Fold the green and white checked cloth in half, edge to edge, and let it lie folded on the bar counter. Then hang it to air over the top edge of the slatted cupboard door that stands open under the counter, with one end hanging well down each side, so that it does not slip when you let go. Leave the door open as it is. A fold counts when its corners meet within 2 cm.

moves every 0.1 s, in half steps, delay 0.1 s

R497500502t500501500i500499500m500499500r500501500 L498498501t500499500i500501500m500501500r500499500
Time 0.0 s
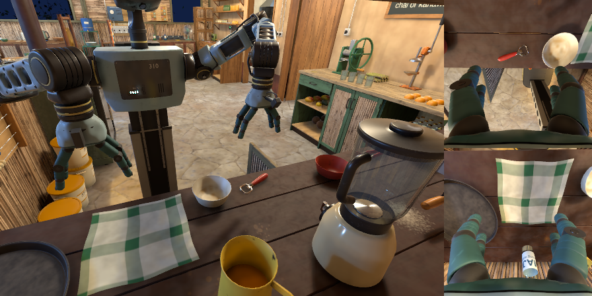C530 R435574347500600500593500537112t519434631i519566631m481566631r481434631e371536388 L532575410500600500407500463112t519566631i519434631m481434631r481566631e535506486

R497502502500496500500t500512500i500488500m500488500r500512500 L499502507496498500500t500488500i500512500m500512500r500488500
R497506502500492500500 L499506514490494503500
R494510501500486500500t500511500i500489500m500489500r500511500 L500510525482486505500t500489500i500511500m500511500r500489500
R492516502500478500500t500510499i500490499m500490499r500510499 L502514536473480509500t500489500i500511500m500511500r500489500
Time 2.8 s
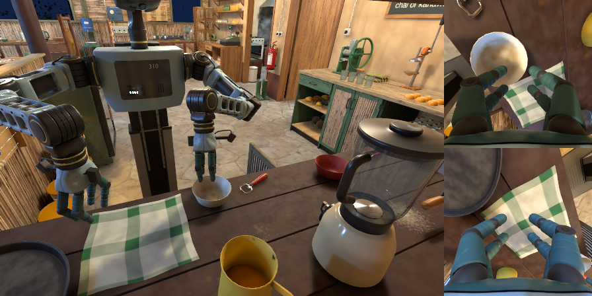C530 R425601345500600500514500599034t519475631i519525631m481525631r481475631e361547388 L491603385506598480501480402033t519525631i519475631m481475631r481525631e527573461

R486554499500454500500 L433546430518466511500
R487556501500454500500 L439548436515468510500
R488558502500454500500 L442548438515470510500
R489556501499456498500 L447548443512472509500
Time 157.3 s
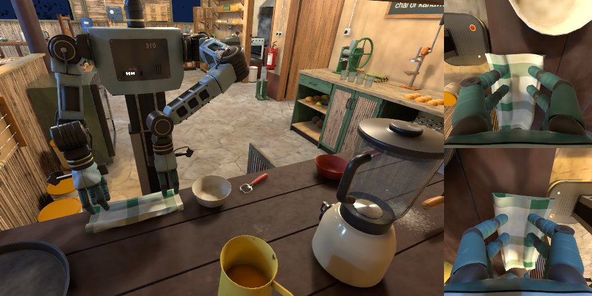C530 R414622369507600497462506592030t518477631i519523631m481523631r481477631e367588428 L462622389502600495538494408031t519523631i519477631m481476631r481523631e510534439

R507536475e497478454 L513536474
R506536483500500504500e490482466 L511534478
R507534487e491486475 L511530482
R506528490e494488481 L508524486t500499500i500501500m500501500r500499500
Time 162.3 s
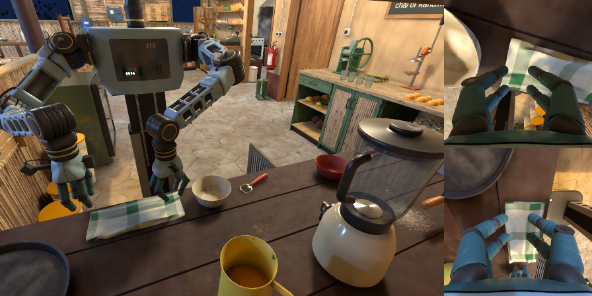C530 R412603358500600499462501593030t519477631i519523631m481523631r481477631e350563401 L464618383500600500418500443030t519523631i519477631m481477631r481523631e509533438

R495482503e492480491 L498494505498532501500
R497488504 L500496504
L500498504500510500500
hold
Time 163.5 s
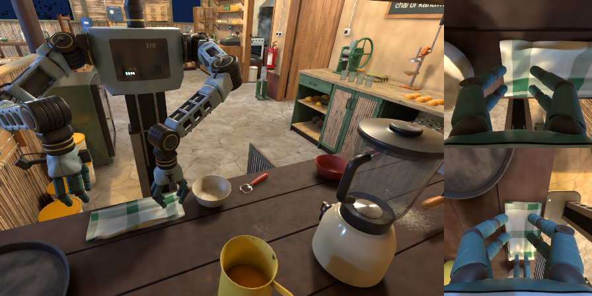C530 R411600359500600500462500593030t519477631i519523631m481523631r481477631e348559400 L464628383500600501407500463037t519526631i519474631m481474631r481527631e506539438

L500526504
hold
hold
hold
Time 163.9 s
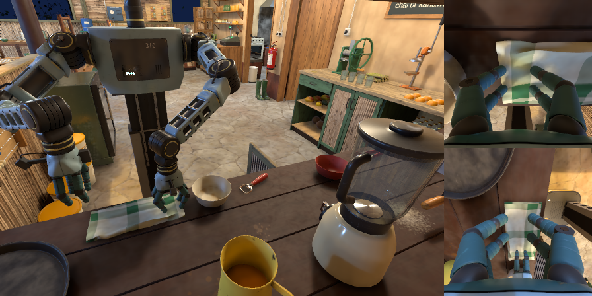C530 R411600359500600499462500593030t519477631i519523631m481523631r481477631e348559400 L464631384500600500407500463037t519527631i519474631m481474631r481527631e505541438

Li500499500
hold
Lt500495500i500505500m500505500r500496500
hold
L502502503r500496500
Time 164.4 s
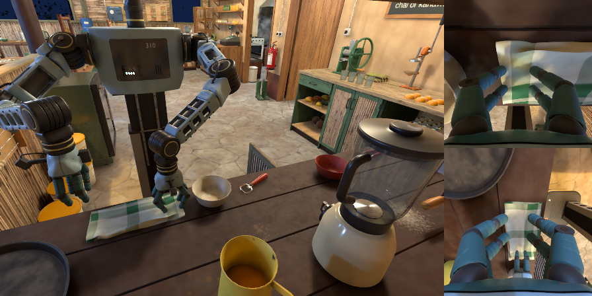C530 R411600359500600499462500593030t519477631i519523631m481523631r481477631e348559400 L464631384500600500407500463032t519524631i519476631m481476631r481525631e505541438

Lt500495500i500505500m500504500r500496500
Lt500495500i500505500m500504500r500496500
Lm500504500r500496500
Lt500495500i500504500m500504500r500496500
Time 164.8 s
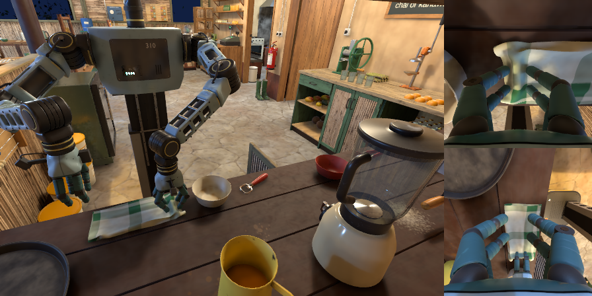C530 R411600359500600499462500593030t519477631i519523631m481523631r481477631e348559400 L464631384500600500407500463022t519519631i519481631m481480631r481521631e505541438

Lt500495500i500504500m500504500r500496500
Li500504500m500504500r500496500
Lt500495500i500504500m500501500r500496500
Lt500495500i500504500m500498500r500496500
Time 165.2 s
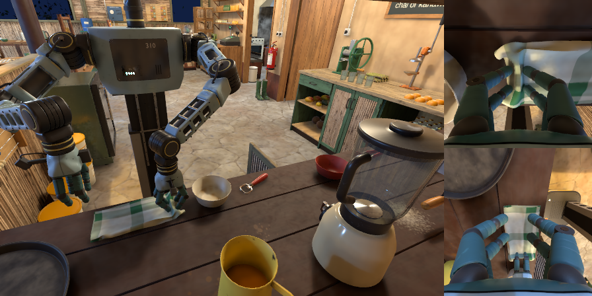C530 R411600359500600499462500593030t519477631i519523631m481523631r481477631e348559400 L464631384500600500407500463014t519514631i519484631m481484631r481517631e505541438

Li500504500r500496500
Lt500495500i500504500r500501500
Lt500496500i500498500
Lt500496500
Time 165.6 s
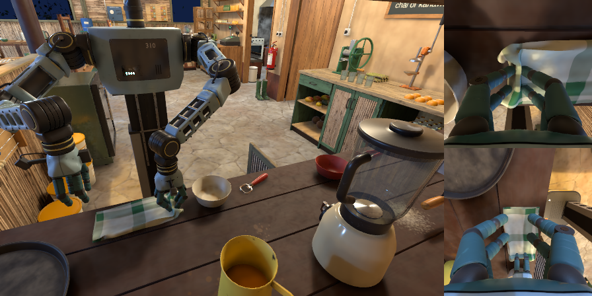C530 R411600359500600499462500593030t519477631i519523631m481523631r481477631e348559400 L464631384500600500407500463004t519509631i519488631m481482631r481514630e505541438

Lt500496500
Lt500496501
Lt500496501
Lt500495500
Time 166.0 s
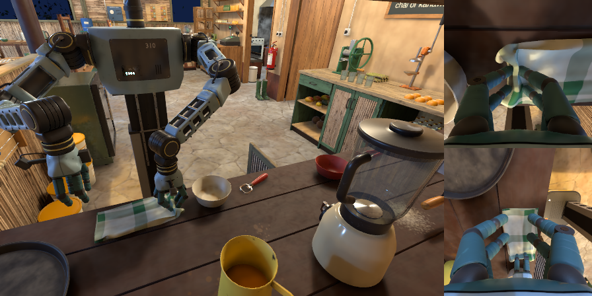C530 R411600359500600499462500593030t519477631i519523631m481523631r481477631e348559400 L464631384500600500407500463003t519504631i519485631m481481631r481516630e505541438

Lt500489494i500517493m500517494r500484494
Lt500479486i500534481m500534483r500467482
Lt500472477i500544467m500542470r500459469
Lm500535474r500466474
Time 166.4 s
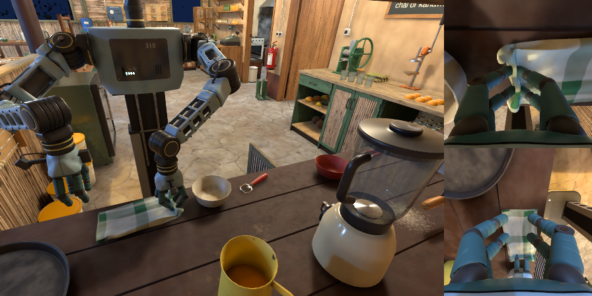C530 R411600359500600499462500593030t519477631i519523631m481523631r481477631e348559400 L464631384500600500407500463000t519502631i519486630m481491628r481507628e505541438

Lt500471478i500543468
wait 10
L500484504
L499464507
L497434511
L495410516
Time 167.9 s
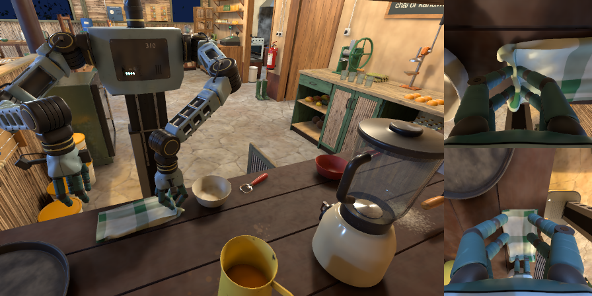C530 R411600359500600500462500593030t519477631i519523631m481523631r481477631e348559400 L464628384500600500407500463000t519502631i519487630m481491628r481507628e507538438

L494394522
L491386528
Re502500499 L487380535e527430512
L486378540e524428514
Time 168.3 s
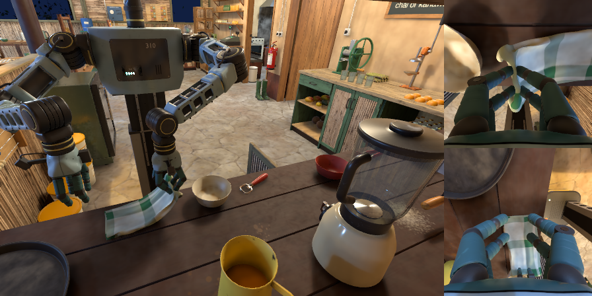C530 R411600359500600500462500593030t519477631i519523631m481523631r481477631e348559400 L463613387500600499407500463000t519502631i519487630m481491628r481507628e512530440

L484376546
L484376548
L485376550
L484380548
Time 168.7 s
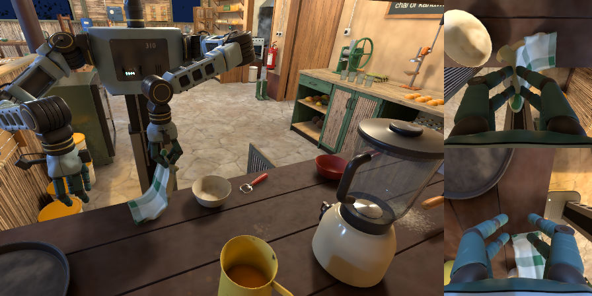C530 R411600359500600500462500593030t519477631i519523631m481523631r481477631e348559400 L460590394500600499407500463000t519502631i519487630m481491628r481507628e517515444

L485396543
L489418534
L494450522
L497474511
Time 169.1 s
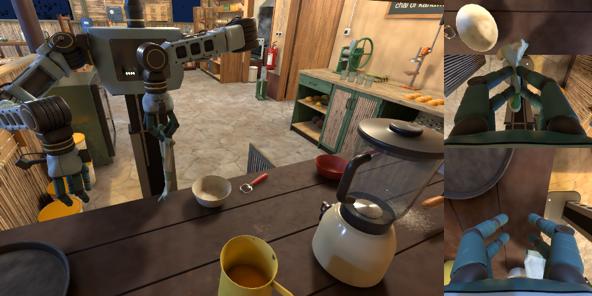C530 R411600359500600500462500593030t519477631i519523631m481523631r481477631e348559400 L458574401500600499407500463000t519502631i519487630m481491628r481507628e519509447

L498490505
hold
hold
hold
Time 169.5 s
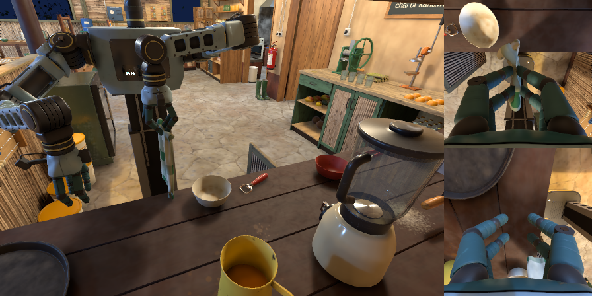C530 R411600359500600500462500593030t519477631i519523631m481523631r481477631e348559400 L457572401500600500407500463000t519502631i519487630m481491628r481507628e519508447

hold
hold
hold
hold
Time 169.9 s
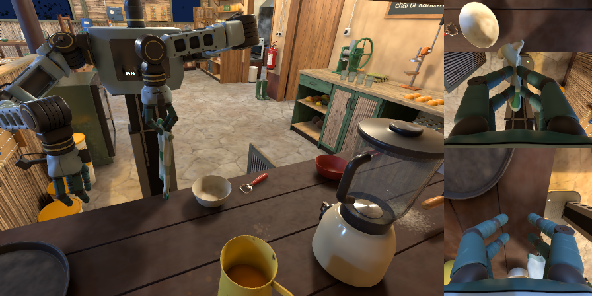C530 R411600359500600500462500593030t519477631i519523631m481523631r481477631e348559400 L457572401500600500407500463000t519502631i519487630m481491628r481507628e519508447

hold
hold
hold
hold
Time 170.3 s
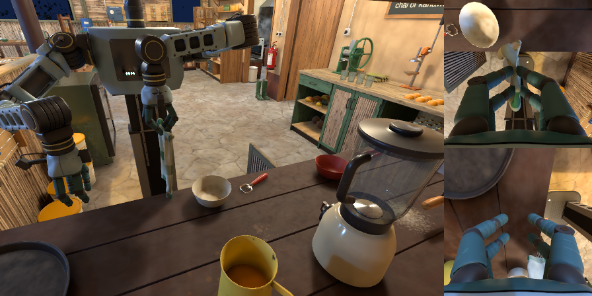C530 R411600359500600500462500593030t519477631i519523631m481523631r481477631e348559400 L457572401500600500407500463000t519502631i519487630m481491628r481507628e519508447

hold
hold
hold
hold
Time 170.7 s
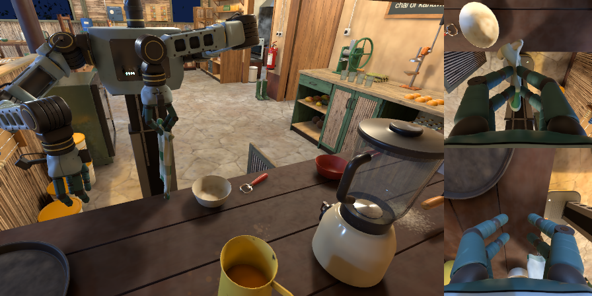C530 R411600359500600500462500593030t519477631i519523631m481523631r481477631e348559400 L457572401500600500407500463000t519502631i519487630m481491628r481507628e519508447

hold
hold
hold
hold
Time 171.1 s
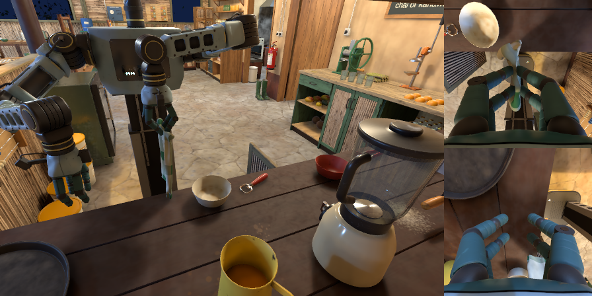C530 R411600359500600500462500593030t519477631i519523631m481523631r481477631e348559400 L457572401500600500407500463000t519502631i519487630m481491628r481507628e519508447

hold
hold
hold
hold
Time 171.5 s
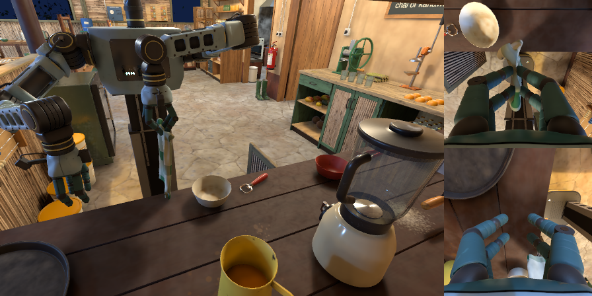C530 R411600359500600500462500593030t519477631i519523631m481523631r481477631e348559400 L457572401500600500407500463000t519502631i519487630m481491628r481507628e519508447

hold
hold
hold
hold
hold
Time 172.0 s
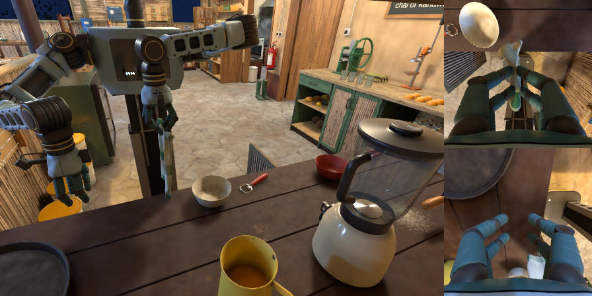C530 R411600359500600500462500593030t519477631i519523631m481523631r481477631e348559400 L457572401500600500407500463000t519502631i519487630m481491628r481507628e519508447

hold
hold
L510498522
L522498547
L540498579
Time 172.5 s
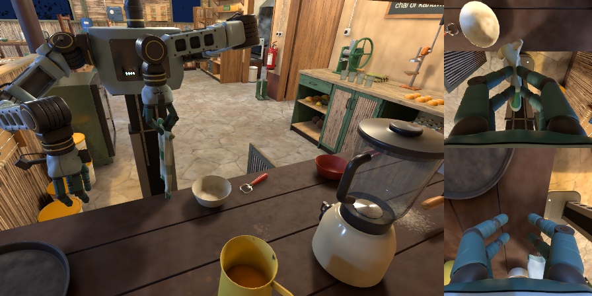C530 R411600359500600500462500593030t519477631i519523631m481523631r481477631e348559400 L459572404500600500407500463000t519502631i519487630m481491628r481507628e521508448

L557500601
L577500608e581498595
L592502602503498501500
L606504587
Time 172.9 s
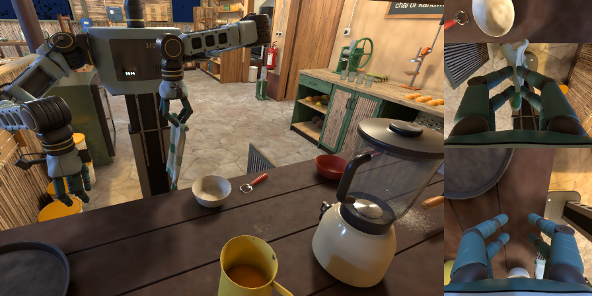C530 R411600359500600500462500593030t519477631i519523631m481523631r481477631e348559400 L468572418500600499407499463000t519502631i519487630m481491628r481507628e530508458

L617506574
L623508564
L625510563
L623516564
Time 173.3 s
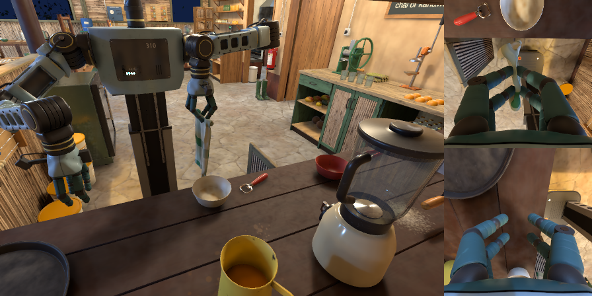C530 R411600359500600500462500593030t519477631i519523631m481523631r481477631e348559400 L491573430499600500407499463000t519502631i519487630m481491628r481507628e545513485

L621524567
L614538571
L607548575
L600560577
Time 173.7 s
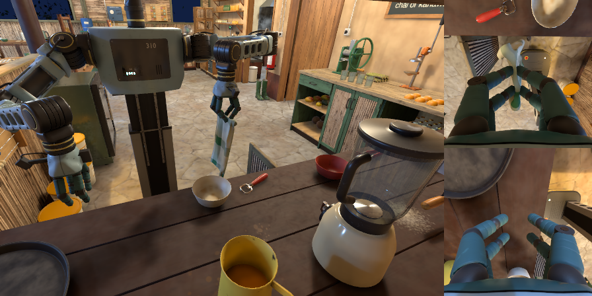C530 R411600359500600500462500593030t519477631i519523631m481523631r481477631e348559400 L510578441499600500407499463000t519502631i519487630m481491628r481507628e547522509

L594568578
L591574580
L587576582e454536602
L583578582e452532594
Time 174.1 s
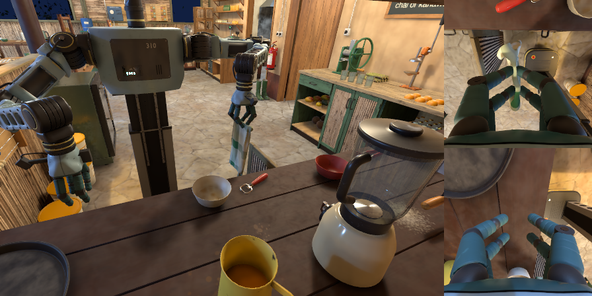C530 R411600359500600500462500593030t519477631i519523631m481523631r481477631e348559400 L524589452499600500407499463000t519502631i519487630m481491628r481507628e543527524

L579578584
L578580585
L576582586
L576582586e462504547
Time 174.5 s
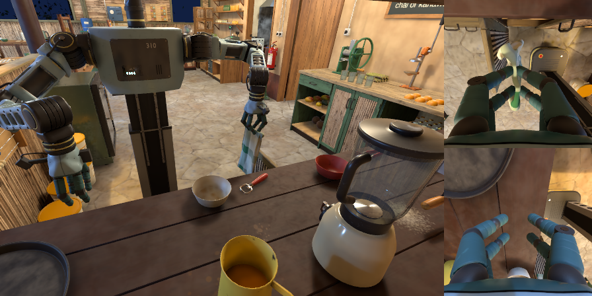C530 R411600359500600499462500593030t519477631i519523631m481523631r481477631e348559400 L540604467499600500407499463000t519502631i519487630m481491628r481507628e534532541

L576582586e467504539
L580576581e476504527
L583570575e487504514
L590558566e500502500
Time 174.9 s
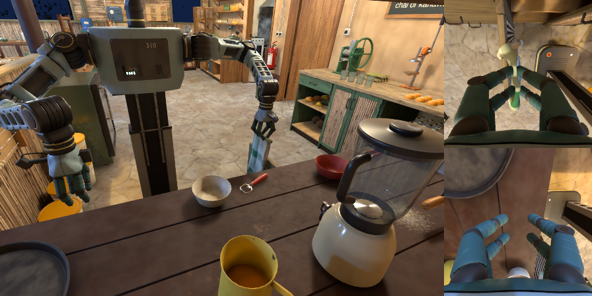C530 R411600359500600499462500593030t519477631i519523631m481523631r481477631e348559400 L553617480499600500407499463000t519502631i519487630m481491628r481507628e530533546

L594550557e508504491
L592550549e521498477
L587554540e535490460
L573564532e545480445
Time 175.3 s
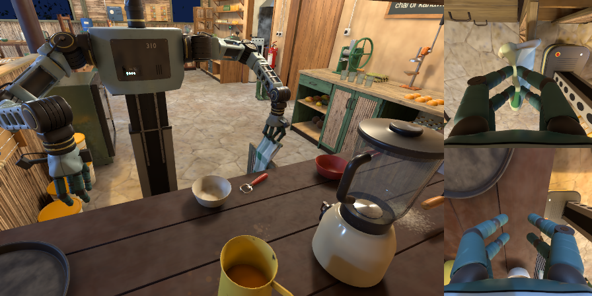C530 R411600359500600499462500593030t519477631i519523631m481523631r481477631e348559400 L569626488499600500407499463000t519502631i519487630m481491628r481507628e533533543

L559572527e550480433
L543578519e549486424
L531582515e546494419
L513576507e538504421
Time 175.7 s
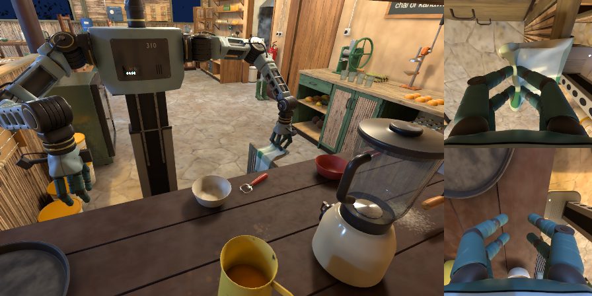C530 R411600359500600499462500593030t519477631i519523631m481523631r481477631e348559400 L578639491499600501407499463000t519502631i519487630m481491628r481507628e541530530

L498570501e528512431
L489556497
L487542498
L490524499
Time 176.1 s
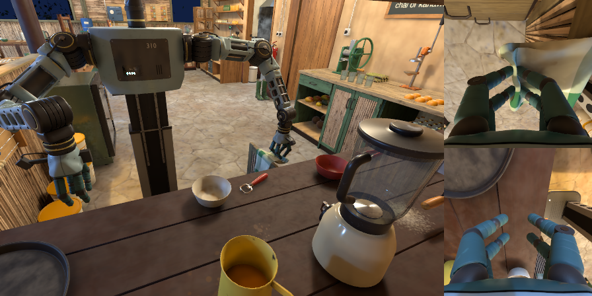C530 R411600359500600499462500593030t519477631i519523631m481523631r481477631e348559400 L577650491499600501407500463000t519502631i519487630m481491628r481507628e544532520

hold
hold
hold
hold
hold
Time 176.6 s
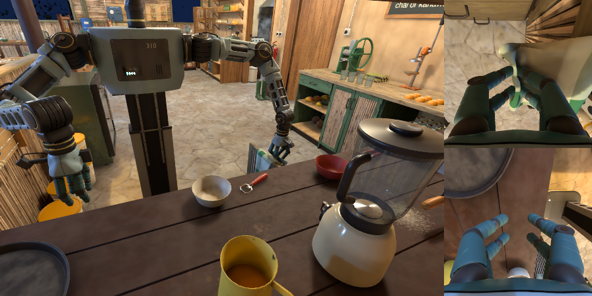C530 R411600359500600499462500593030t519477631i519523631m481523631r481477631e348559400 L577651491500600501407500463000t519502631i519487630m481491628r481507628e545533519

hold
L495496498
hold
hold
hold
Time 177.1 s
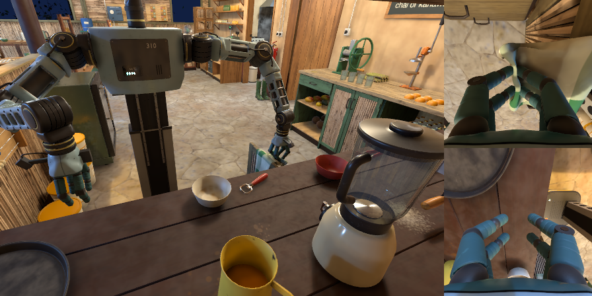C530 R411600359500600499462500593030t519477631i519523631m481523631r481477631e348559400 L576651491500600501407500463000t519502631i519487630m481491628r481507628e545532519

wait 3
Lt500475482i500539473m500531478r500470478
Lt500494493i500521489m500514492r500487492
Lt500517500i500495500m500491502r500512502
Lt500525501i500485501m500482503r500521503
Lt500526501i500480502m500478503r500524503
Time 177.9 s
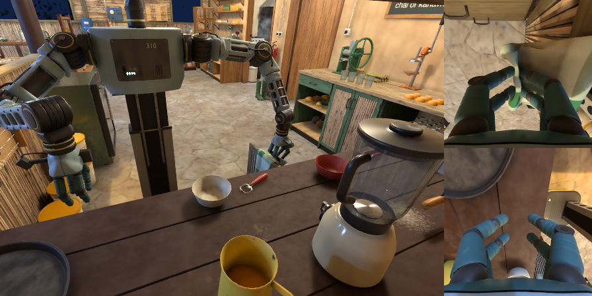C530 R411600359500600499462500593030t519477631i519523631m481523631r481477631e348559400 L576651491500600501407500463005t519510629i519488629m481489628r481510628e545532519

Lt500515501i500485502m500485502r500516502
Lt500504500i500494501m500494501r500507501
Lr500501500
hold
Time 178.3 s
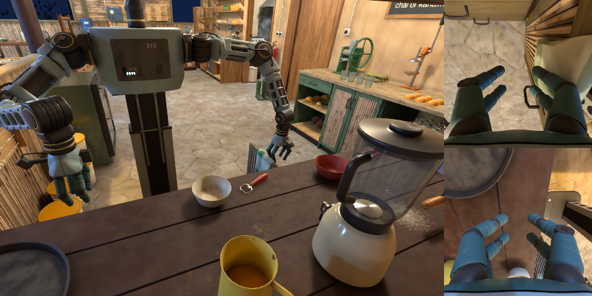C530 R411600359500600499462500593030t519477631i519523631m481523631r481477631e348559400 L576651491500600501407500463042t519529631i519471631m481471631r481529631e545532519

Lr500499500
L501498502
L504498503
L506498503
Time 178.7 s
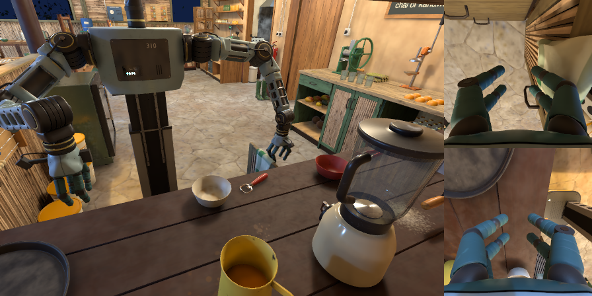C530 R411600359500600499462500593030t519477631i519523631m481523631r481477631e348559400 L577651491500600501407500463041t519528631i519471631m481472631r481528631e545532519

L507498505
L510498506
L510498506
L508488507
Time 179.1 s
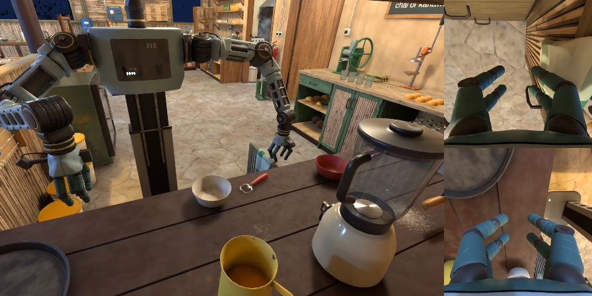C530 R411600359500600499462500593030t519477631i519523631m481523631r481477631e348559400 L578651491500600501407500462041t519528631i519471631m481472631r481528631e545533519

L508470507
L507444505e487482546
Re503498498 L502416503e479468560
L496394500e470460572
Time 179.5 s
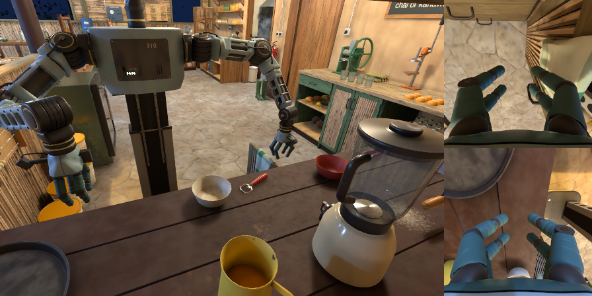C530 R411600359500600500462500593030t519477631i519523631m481523631r481477631e348559400 L580646492500600500407500463041t519528631i519471631m481472631r481528631e544531522

L487376498
L482368492
L474366490
L472376491
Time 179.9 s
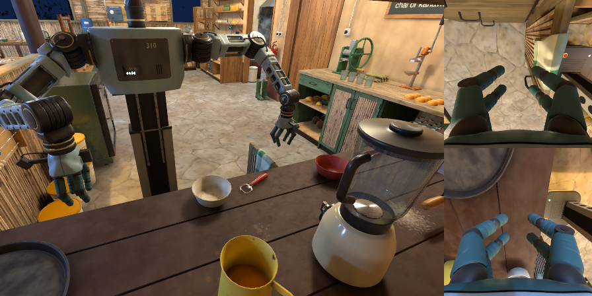C530 R411600359500600500462500593030t519477631i519523631m481523631r481477631e348559400 L577623491500600500407500463041t519528631i519471631m481472631r481528631e536523538

L475398491
L481428495
hold
L495482498
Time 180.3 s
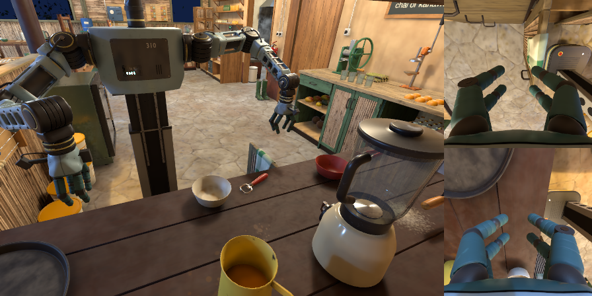C530 R411600359500600499462500593030t519477631i519523631m481523631r481477631e348559400 L574609490500600500407501463041t519528631i519471631m481472631r481528631e532519544

L496494500
hold
hold
hold
